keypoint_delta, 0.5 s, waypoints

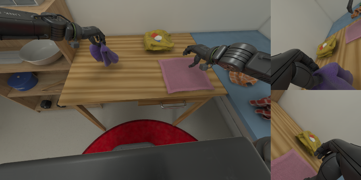R 257 353 403, -11 94 33, -27 -35 90, 55, tips 13 5 104, 17 73 105, 4 73 105, -10 73 102, -23 74 92. L -168 322 479, 26 93 25, -70 36 -63, 5, tips 11 -31 104, 17 -48 106, 3 -48 106, -10 -42 101, -23 -42 92. Base. Head -6 57. Camera 1264, 0 84 54, 100 0 0

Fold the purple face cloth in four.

R500500500499498504501501496t500500500i500500500m500500500r500500500l500501500 L480497480486504481484512471t504475489i499514494m501510495r500501499 B500500500 E500499
